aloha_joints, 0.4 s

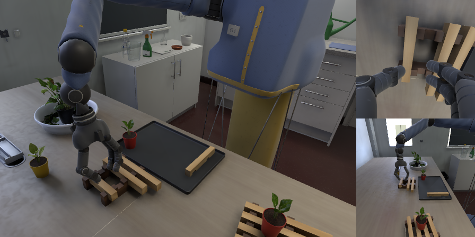R joints 100 16 -117 84 -58 21 -34, 833 31 92, -10 20 -97, -97 -25 5, 40, tips 0 -32 176, 15 30 178, -15 32 178. Torso joints 669. Camera 1048 593 626, -58 -63 -51, -75 66 4
[1.744, 0.285, -2.045, 1.460, -1.004, 0.369, -0.589, 0.26, 0.000, -0.032, 0.176, 0.015, 0.030, 0.178, -0.015, 0.032, 0.178, 0.669]

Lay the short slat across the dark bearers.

[1.823, 0.259, -2.081, 1.728, -0.975, 0.254, -0.806, 0.34, 0.000, -0.038, 0.176, 0.015, 0.036, 0.178, -0.015, 0.037, 0.178, 0.668]
